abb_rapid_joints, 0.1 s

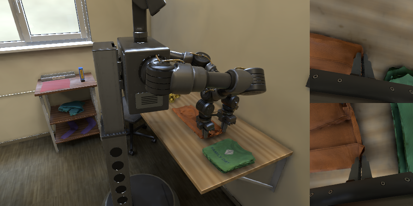R joints 85 5 -126 114 -54 -29 4, 396 -61 32, 17 11 -98, 16 -98 -8, 4. L joints 80 -15 -116 53 -68 5 -9, 531 -37 31, -1 5 -100, 16 -99 -5, 4. Torso joints 739. Base. Camera -108 -895 723, 21 87 -45, 97 -24 -1
T_ROB_R: MoveAbsJ [85.3,5.4,-125.5,114.3,-54.1,-29.2,4.5], vmax, fine, tool0;
T_ROB_R: g_MoveTo 4.3;
T_ROB_L: MoveAbsJ [79.9,-15.3,-115.9,52.7,-68.4,5.2,-9.4], vmax, fine, tool0;
T_ROB_L: g_MoveTo 4.0;
Set_torso [739.0];
Set_base [0.0,0.0,0.0];

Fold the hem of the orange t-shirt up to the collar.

T_ROB_R: MoveAbsJ [87.9,3.7,-123.7,116.0,-56.9,-26.7,8.5], vmax, fine, tool0;
T_ROB_R: g_MoveTo 5.5;
T_ROB_L: MoveAbsJ [82.2,-9.5,-112.1,62.9,-68.1,2.0,-6.2], vmax, fine, tool0;
T_ROB_L: g_MoveTo 0.0;
